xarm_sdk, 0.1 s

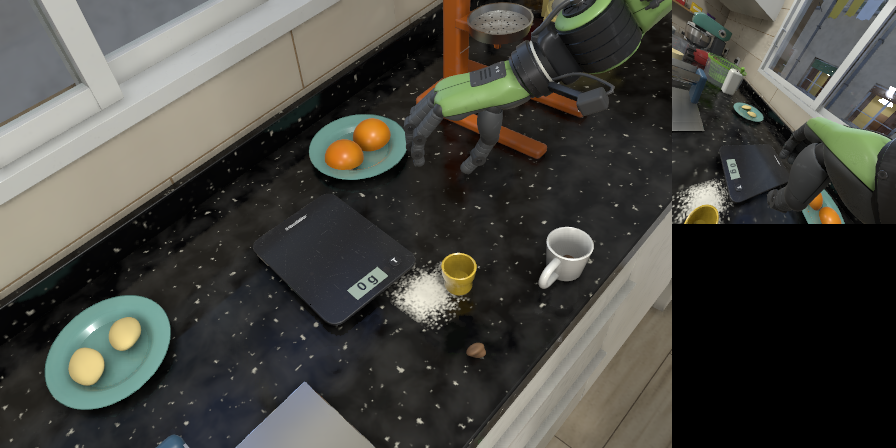R 459 -427 191, 31 1 -95, 95 -11 31, 47, tips 15 15 124, 21 78 126, 4 78 125, -12 78 122. Camera 521 116 675, 12 -67 -73, -99 -1 -14
arm.set_servo_cartesian([459.2, -427.1, 191.3, 162.1, -2.7, 84.1])
arm.set_gripper_position(419)
arm.move_thumb(15.1, 15.5, 124.4)
arm.move_index(21.0, 77.5, 125.6)
arm.move_middle(4.0, 78.0, 125.4)
arm.move_ring(-12.4, 78.2, 121.7)

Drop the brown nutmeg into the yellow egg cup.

arm.set_servo_cartesian([448.3, -398.9, 174.4, 159.4, -2.9, 80.2])
arm.set_gripper_position(340)
arm.move_thumb(15.1, 18.5, 124.4)
arm.move_index(21.0, 75.5, 125.6)
arm.move_middle(4.1, 77.1, 125.4)
arm.move_ring(-12.5, 77.4, 121.7)
